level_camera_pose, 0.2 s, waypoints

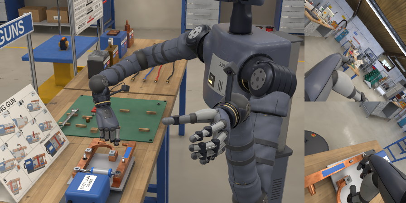R -156 765 1343, -4 99 11, 40 11 -91, 28, tips 15 18 108, 16 77 109, 6 44 74, -10 40 66, -22 39 59. L 53 371 690, -92 -4 -40, -40 11 91, 96, tips 15 12 123, 21 -106 124, 4 -106 125, -13 -107 122, -28 -104 102. Base. Camera 872, 0 41 91, 100 1 0
R461691586496599511540511409028t500500500i500500500m500500500r500500500l500500500 L513593423408496460460511591096t500500500i500500500m500500500r500500500l500500500 B500500500

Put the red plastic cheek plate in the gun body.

R460691592495599510531511406022t500500499i500500498m501500500r500501500l501500500
